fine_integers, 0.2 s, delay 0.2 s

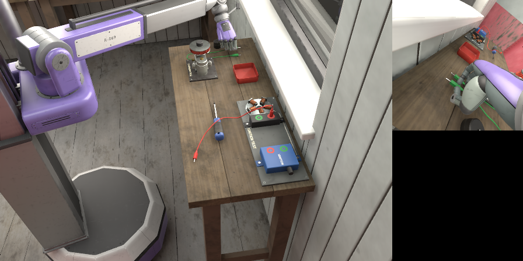R 780 178 13, 14 -2 -99, -15 -99 0, 0, tips 18 37 104, 19 56 103, 6 35 83, -8 30 74, -18 32 67. Camera 175 -1084 950, 21 66 -72, 93 -36 -6
77967,17805,1283,31133,-2416,2148,0,1765,3691,10386,1932,5633,10280,641,3472,8252,-847,3038,7446,-1778,3151,6683

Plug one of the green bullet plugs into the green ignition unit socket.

78038,17786,3393,31130,-2415,2147,0,1884,4664,9858,2043,5020,9978,643,3396,8000,-838,2936,7044,-1678,3128,6526
